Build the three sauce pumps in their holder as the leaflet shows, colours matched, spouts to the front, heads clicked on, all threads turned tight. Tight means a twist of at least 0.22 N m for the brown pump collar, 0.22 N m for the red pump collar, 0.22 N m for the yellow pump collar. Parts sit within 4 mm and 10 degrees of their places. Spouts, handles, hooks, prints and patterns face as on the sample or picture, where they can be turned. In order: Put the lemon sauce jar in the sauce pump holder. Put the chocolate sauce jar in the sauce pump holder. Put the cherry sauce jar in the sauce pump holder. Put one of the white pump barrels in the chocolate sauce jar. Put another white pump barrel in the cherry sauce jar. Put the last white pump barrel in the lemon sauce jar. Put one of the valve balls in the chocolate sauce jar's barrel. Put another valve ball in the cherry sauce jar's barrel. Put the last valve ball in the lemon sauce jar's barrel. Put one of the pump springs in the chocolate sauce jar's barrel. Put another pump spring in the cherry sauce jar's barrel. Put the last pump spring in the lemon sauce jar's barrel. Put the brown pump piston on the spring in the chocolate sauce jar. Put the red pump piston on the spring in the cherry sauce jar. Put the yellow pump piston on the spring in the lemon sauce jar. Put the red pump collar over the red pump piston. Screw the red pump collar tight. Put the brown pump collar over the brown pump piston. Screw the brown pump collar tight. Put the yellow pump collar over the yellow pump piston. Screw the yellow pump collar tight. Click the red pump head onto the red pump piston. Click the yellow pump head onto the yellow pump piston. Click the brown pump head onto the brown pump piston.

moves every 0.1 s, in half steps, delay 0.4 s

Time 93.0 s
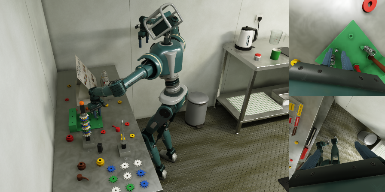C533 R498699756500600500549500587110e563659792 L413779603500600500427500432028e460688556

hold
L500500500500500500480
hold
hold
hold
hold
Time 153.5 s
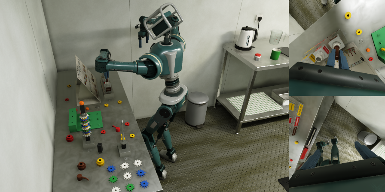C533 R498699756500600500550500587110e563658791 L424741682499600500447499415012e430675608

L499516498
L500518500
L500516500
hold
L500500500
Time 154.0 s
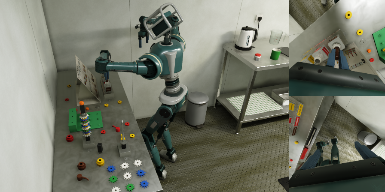C533 R498699756500600500550500587110e563658791 L424744682499600500447500415012e429677608

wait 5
L499500498500500500514
L499496498502500499500
L500478500
L499454498
L494430489
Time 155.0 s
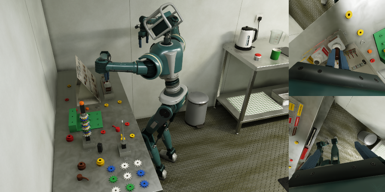C533 R498699756500600500550500587110e563658791 L424745682499600500447499415012e429677608

L489420473500500500504
L476440445
L463468419
L455496403
L454510398
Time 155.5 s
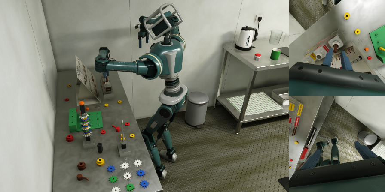C533 R498699756500600500550500587110e563658791 L423734680500600500447500415029e430674606

L455518397e531516424
L454520396e535512428
L453524397
L454528398
L454530398497502500500
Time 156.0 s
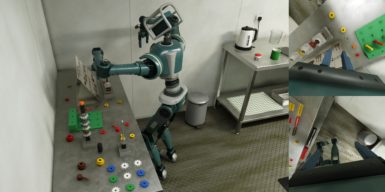C533 R498699756500600500550500587110e563659791 L413730658500600501447501415030e435674588

L454534398
L456538402
L458540403
L456542404
L456544404
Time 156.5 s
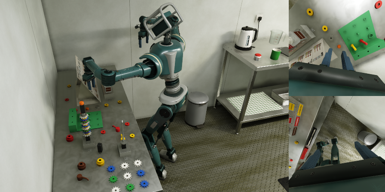C533 R498699756500600500550500587110e563659792 L401736632500600500447500415030e444679572

L460546412
L466550420
L478550448
L489546473
L495528494
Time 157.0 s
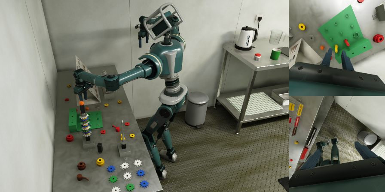C533 R498699756500600500550500587110e563659792 L390747606500600500447500415030e451683564

hold
hold
hold
hold
hold
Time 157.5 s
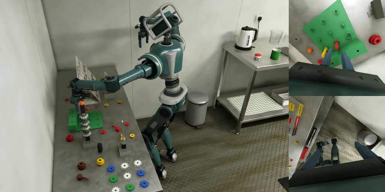C533 R498699756500600500550500587110e563658791 L385758597500600500447500415030e451686564

hold
L502520499
L503542497e495502504
L503558497e488504510
L500558500
L500546500
L500532500
L500516500
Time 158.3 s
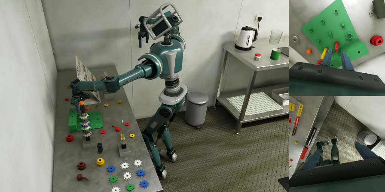C533 R498699756500600500549500587110e563658792 L386763597500600500447500415030e450686565

hold
hold
L500500500500500500470
hold
hold
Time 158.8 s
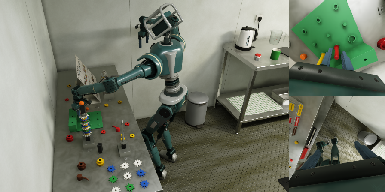C533 R498699756500600500550500587110e563658791 L386772597500600500447500415030e448688567

hold
hold
hold
L500496500
L501476502
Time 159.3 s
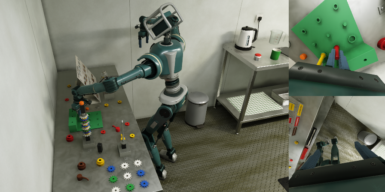C533 R498699756500600500550500587110e563658791 L386772597500600500447500415012e448688567

L503452507
L509428527
L513416548
L522422572
L530438591
L533450602
